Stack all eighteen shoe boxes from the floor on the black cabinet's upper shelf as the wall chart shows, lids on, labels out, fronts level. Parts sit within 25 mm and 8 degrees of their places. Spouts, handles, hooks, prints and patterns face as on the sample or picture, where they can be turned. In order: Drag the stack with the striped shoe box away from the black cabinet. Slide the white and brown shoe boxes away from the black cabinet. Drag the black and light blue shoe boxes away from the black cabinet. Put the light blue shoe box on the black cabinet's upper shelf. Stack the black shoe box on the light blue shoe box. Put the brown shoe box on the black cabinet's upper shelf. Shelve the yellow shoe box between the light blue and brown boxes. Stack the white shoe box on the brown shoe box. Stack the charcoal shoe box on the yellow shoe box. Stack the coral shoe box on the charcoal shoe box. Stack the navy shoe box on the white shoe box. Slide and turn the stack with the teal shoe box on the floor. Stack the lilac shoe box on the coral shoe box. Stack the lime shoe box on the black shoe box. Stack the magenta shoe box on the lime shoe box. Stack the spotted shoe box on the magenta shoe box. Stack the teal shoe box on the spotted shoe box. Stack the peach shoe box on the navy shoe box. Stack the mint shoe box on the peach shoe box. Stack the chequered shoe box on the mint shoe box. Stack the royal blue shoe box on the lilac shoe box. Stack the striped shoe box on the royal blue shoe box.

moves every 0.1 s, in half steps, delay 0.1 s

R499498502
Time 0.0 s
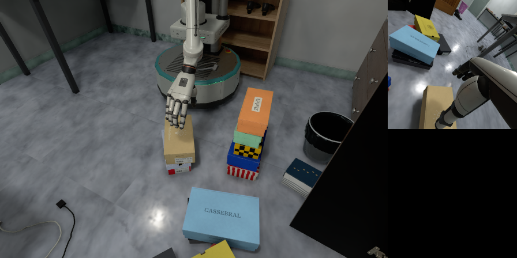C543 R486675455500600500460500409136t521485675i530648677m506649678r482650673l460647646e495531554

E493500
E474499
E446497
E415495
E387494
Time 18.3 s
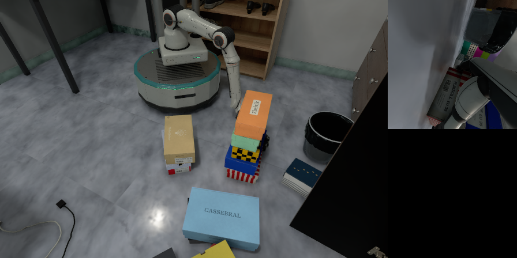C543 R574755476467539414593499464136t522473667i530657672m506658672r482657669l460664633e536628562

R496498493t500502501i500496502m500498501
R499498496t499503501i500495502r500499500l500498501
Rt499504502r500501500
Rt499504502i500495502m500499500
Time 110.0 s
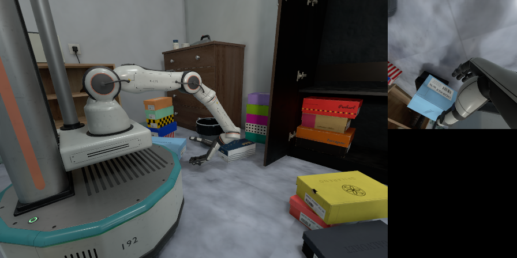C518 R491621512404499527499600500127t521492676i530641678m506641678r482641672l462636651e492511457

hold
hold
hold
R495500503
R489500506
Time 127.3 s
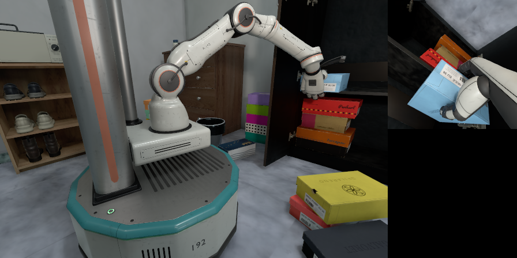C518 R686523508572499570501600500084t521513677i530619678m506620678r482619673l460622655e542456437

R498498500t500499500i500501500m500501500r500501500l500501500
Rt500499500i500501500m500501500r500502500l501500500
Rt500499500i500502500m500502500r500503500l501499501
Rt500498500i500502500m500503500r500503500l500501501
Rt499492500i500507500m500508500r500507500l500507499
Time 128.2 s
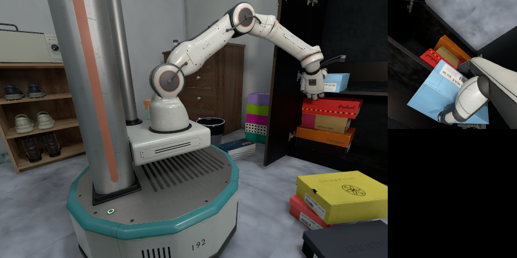C518 R685522508572500570500600500116t521497676i530635678m506635678r482635673l461633652e542456438

Rt500499500l499503499
R498498498
R494498496
R487498489
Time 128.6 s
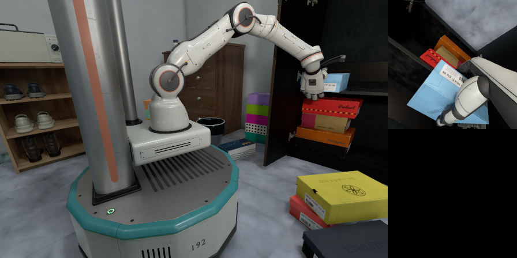C518 R685523508572500570500600500127t521492677i530641678m506641678r482642672l460641649e542456437

R479496481
R472498474
R464498468
R457498459500504500500
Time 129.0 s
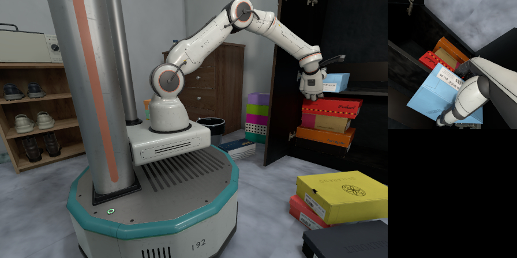C518 R681522504572500570500600500127t521492677i530641678m506641678r482642672l461640650e539451436

R455496455500508500500
R457492457500510502500
R464486464500510502500
R474472472500508500500
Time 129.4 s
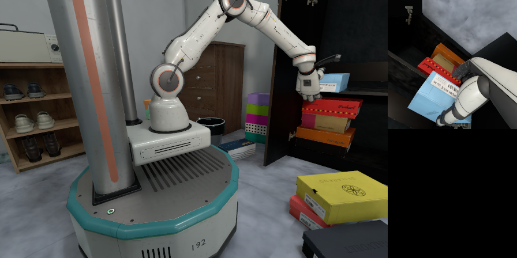C518 R672522495575501566500600500127t521492677i530641678m506641678r482642672l461640650e531442432

R485458485500506500500
R496446496
R504440504
R509444509
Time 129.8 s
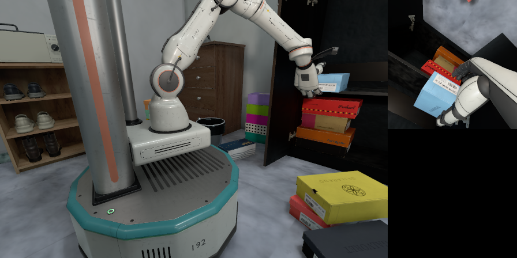C518 R669514491578501562499600500127t521492677i530641678m506641678r482642672l461640650e525436430

R511456511
R513470513
R515484513
R517494517500500500500
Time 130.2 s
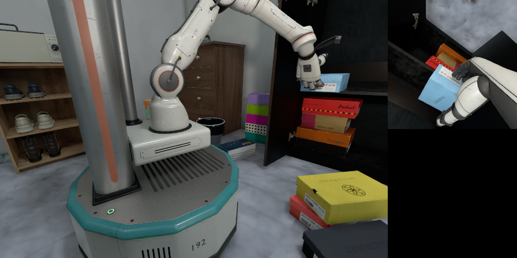C518 R671505493578501562499600500127t521492677i530641678m506641678r482642672l461640650e525436430

R519496519
R523498524
R528496528
R532498532
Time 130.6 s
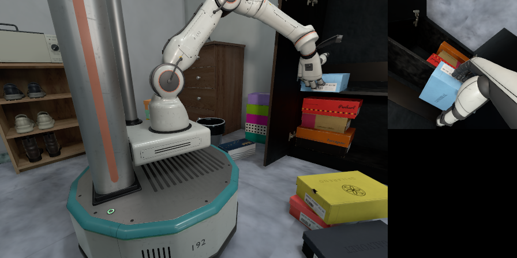C518 R676504497578501562499600499127t521492677i530641678m506641678r482642672l461640650e528439432

R534498534
R530498534m499500499
R524498530
R516498525
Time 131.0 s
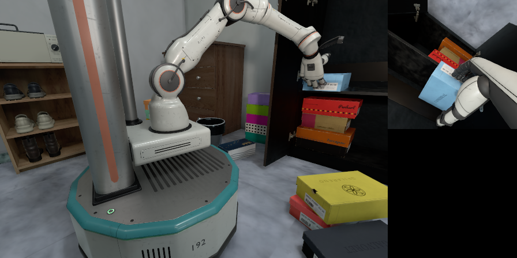C518 R683504505578502562499600499127t521492677i530641678m506641678r482642672l461640650e535446436

R511496521
R509498519
R507498516
R505498514m500500501
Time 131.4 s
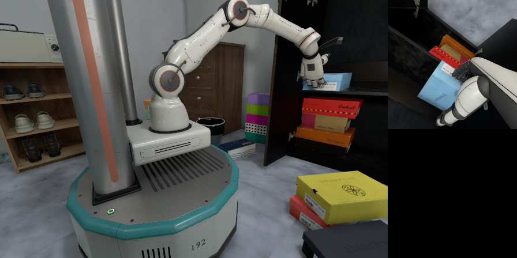C518 R686504510578501562499600499127t521492677i530641678m505641677r482642672l461640650e538450439

R503496510
R502496506
R500498504m501499500
hold
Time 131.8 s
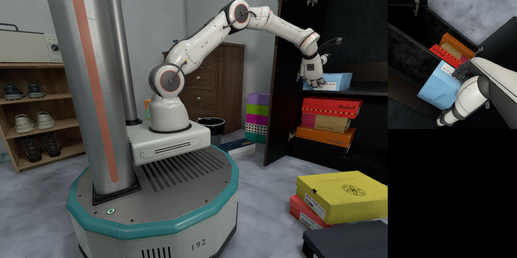C518 R687504512578501562499600499127t521492677i530641678m505642678r482642672l461640650e539452440

R500498500
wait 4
R500496498m500499500
hold
hold
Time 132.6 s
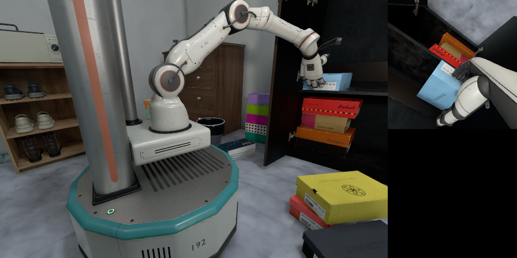C518 R687504512578501562499600499127t521492677i530641678m506641678r482642672l461640650e539452440

hold
R492498493
R485498487m499500501
R477496480
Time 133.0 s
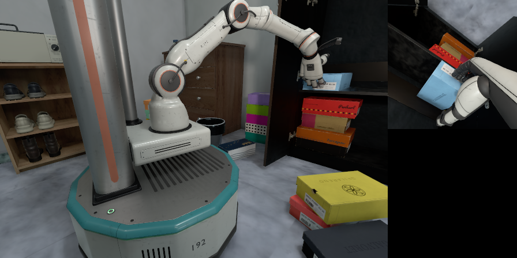C518 R686504511578501562499600500127t521492677i530641678m506640678r482642672l461640650e538452440

R472496476m500501500
R468498472m500500499
R470498472
R475498476
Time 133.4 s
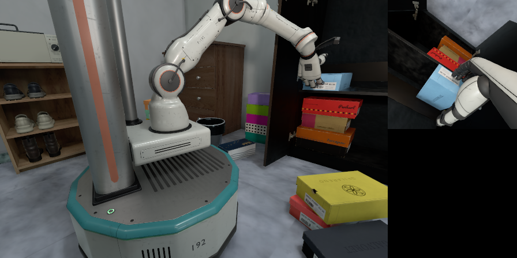C518 R680504506578501562499600500127t521492677i530641678m505641678r482642672l461640650e533445437

R479500483
R489498491
R496498498
hold
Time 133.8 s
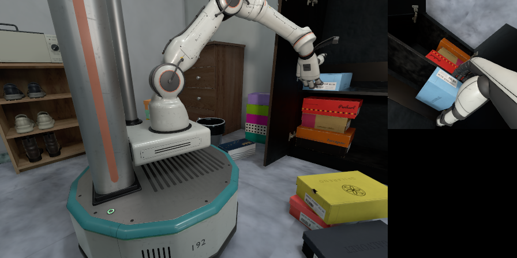C518 R677504503578501562499600500127t521492677i530641678m505641678r482642672l461640650e530441435

hold
R498500494502506500500t500495499i500506499m500506500r500506500l500506497
R497504486506510500500t500489497i500511497m500512499r500511499l501506497
R495508480510514501500t500485494i500515494m500516495r500515495l500512493
R498512472512520501500t500482492i500516492m500516492r500512494l499515489
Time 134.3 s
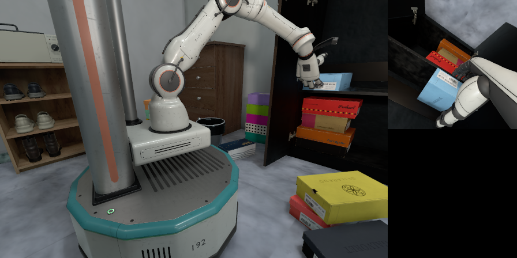C518 R676505502580500559499600502136t521487676i530647677m505647678r482648672l461644647e529441435

R496518466512524503500t503483490i500518489m500512491r500514490l499519486
R494520462512526503500t500483490i500517486m500517486r500515488l498518484
R493520457512526501500t498486487i500512489m501511490r501510491l498513488
R491524457512526503500t499493492i500508492m501511491r500510492
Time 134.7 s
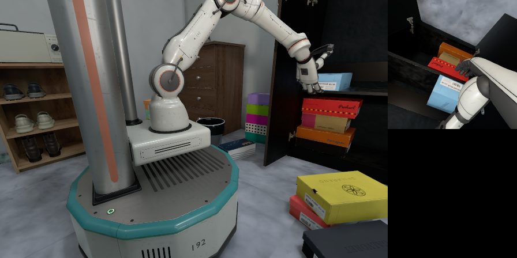C518 R676508494589496545499599511136t523464665i530668664m505666666r482666661l461663634e527439434

R489526459510524503500m500505496r500508494l498505495
R488522465508520503500t500500498l498505495
R490520469504518502500l498505494
R496512476504514500500t500499499
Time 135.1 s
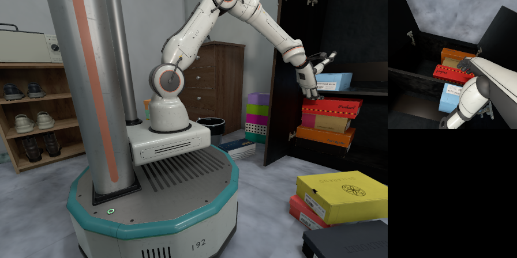C518 R675513484596495528499598518136t522457656i530676656m506677657r482678652l459670627e525437434

R497508478504512500500
R498508476502512500500
R496508476502512500500
R494510476502514500500
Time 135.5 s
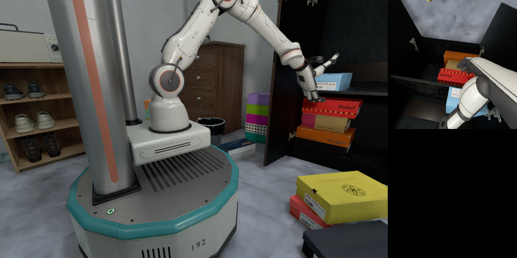C518 R675516479598495519502598521136t521456655i530676656m505677657r482678652l459670628e524437434

R488518467504520502500
R483532457506524504500
R477538446506528504500
R472542440504534504500
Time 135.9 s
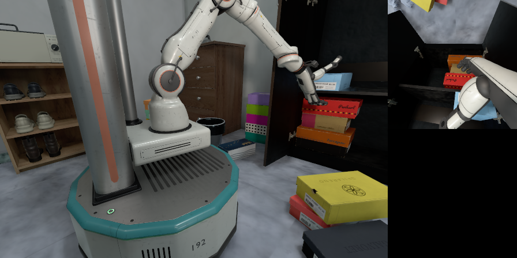C518 R673520471600496505503597523136t521456655i530676656m505677657r482678652l459670628e524437434

R466544436504538504500
R460548431504538506500
R456548431502538506500
R452548431500540506500
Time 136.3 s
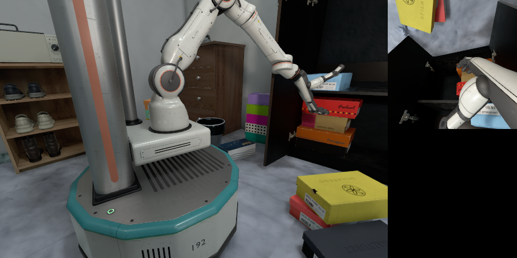C518 R666530456598499480506597525136t522456655i530676656m505677657r482678652l459670628e524437435

R446548434500540506500
R442548438498540506500
R438544442498540506500
R434544444497538508500
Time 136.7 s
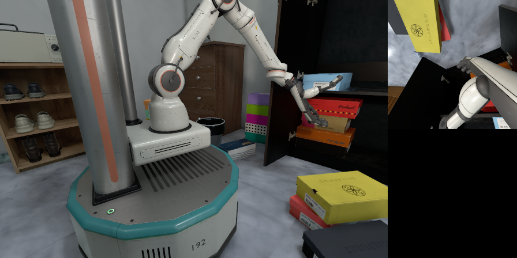C518 R654541440588503453508597521136t522456655i530676656m505677657r482678652l459670628e525438437

R429542447495538508500
R425542449493540508500
R421538455493540510500
R418534461491540509500
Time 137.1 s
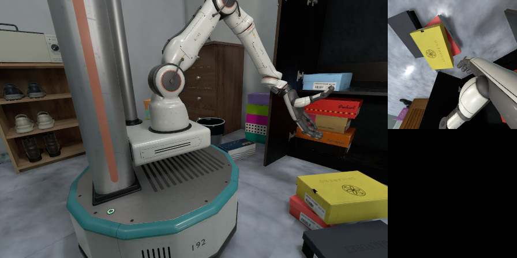C518 R637550427572505430508598515136t522456655i530676656m505677657r482678652l459670628e526440440

R414532466491538509500
R416528472491538507500
R417524479491536507500
R423520485491532507500
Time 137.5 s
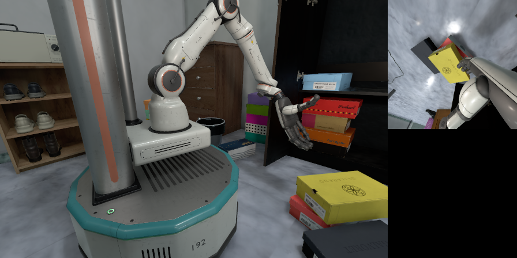C518 R618558418550504413504600507136t522456655i530676656m505677657r482678652l459670628e529444443

R439514490491526507500
R458508495494518506500
R478504499498510502500
hold
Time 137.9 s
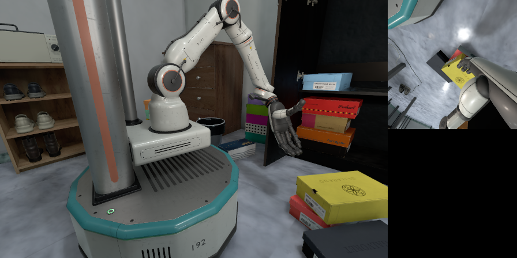C518 R603561415533501406499600501136t522456655i530676656m505677657r482678652l459670628e530447446

hold
hold
hold
B499501500
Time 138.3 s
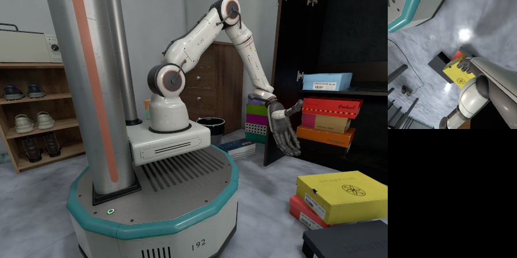C518 R602561415531501405500600501136t522456655i530676656m505677657r482678652l459670628e531447447

B496503501
B492506501
R498498500 B488509502
B484513502
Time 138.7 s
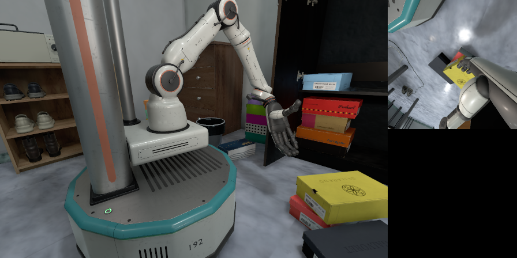C518 R600561416531501405500600501136t522456655i530676656m505677657r482678652l459670628e528447447

B480516503
B476519504
B473521504
B469525504
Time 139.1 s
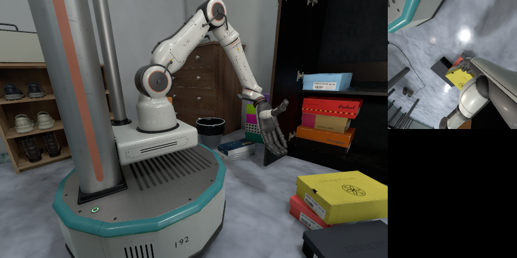C518 R588561420532501405500600501136t522456655i530676656m505677657r482678652l459670628e518447450

B465527505
B462530506
B460532506
B457534507
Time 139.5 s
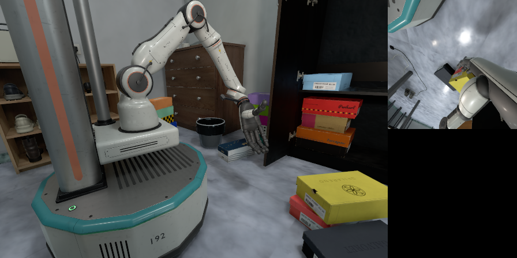C518 R568561425534501406500600501136t522456655i530676656m505677657r482678652l459670628e498447453

B454536507
B452538507
B449540508
B447541508
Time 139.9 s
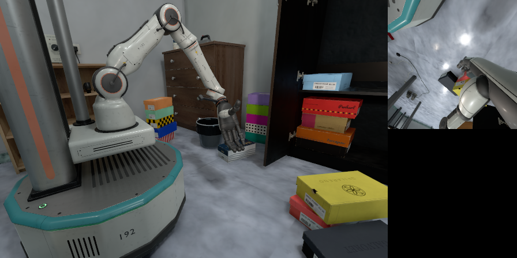C518 R542561431536501407500600501136t522456655i530676656m505677657r482678652l459670628e472447458

B446542508
B445543509
B443545509
B442546509
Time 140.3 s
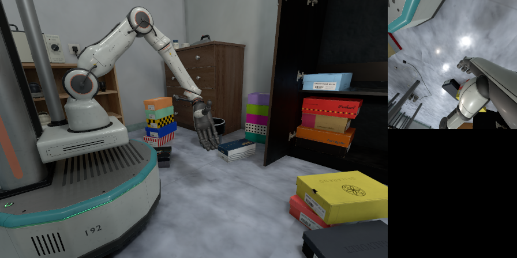C518 R511561438538501408499600501136t522456655i530676656m505677657r482678652l459670628e441447463

B441546509
B441545509
B441546509
B443545509
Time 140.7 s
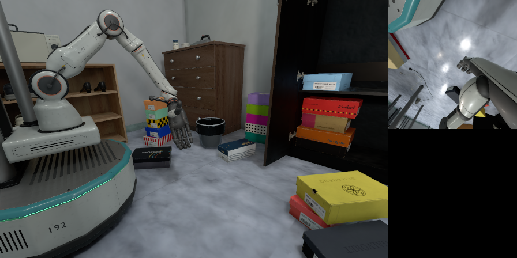C518 R478561445541501409500600501136t522456655i530676656m505677657r482678652l459670628e408447468

B442546509
B444544508
B444543508
B446542508
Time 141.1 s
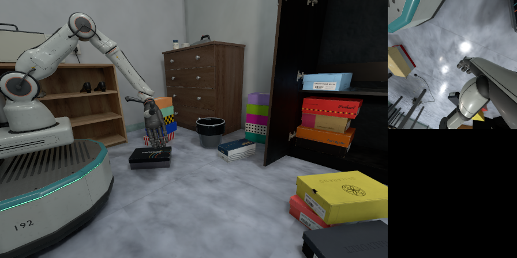C518 R446561450543501410500600501136t522456655i530676656m505677657r482678652l459670628e374447472

B448541508
B450539508
B453537507
B455536507
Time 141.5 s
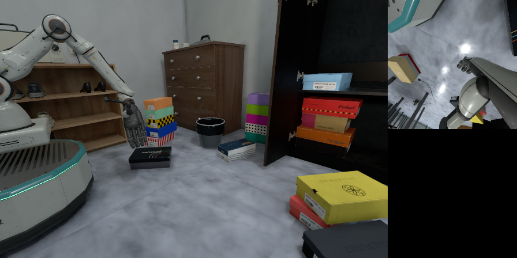C518 R417561454546501411499600501136t522456655i530676656m505677657r482678652l459670628e344447474

B457534507
B460531506
B463529505
B466527505
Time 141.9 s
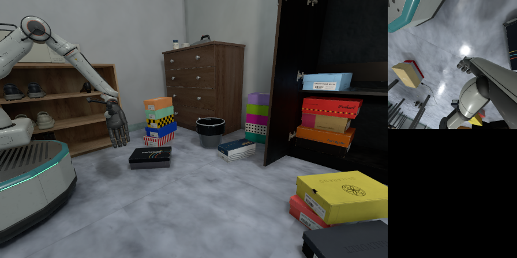C518 R393561457547501412499600501136t522456655i530676656m505677657r482678652l459670628e319447476

B470524505
B473521504
B478517503
B482514503
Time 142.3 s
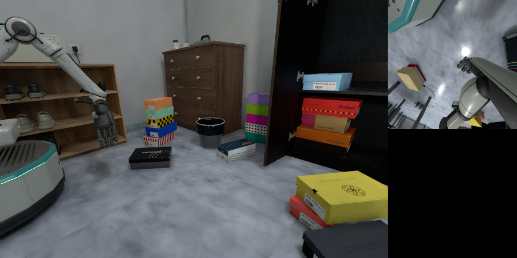C518 R376561459548501413499600501136t522456655i530676656m505677657r482678652l459670628e301447476

B485512503
B489509502
B493505501
hold
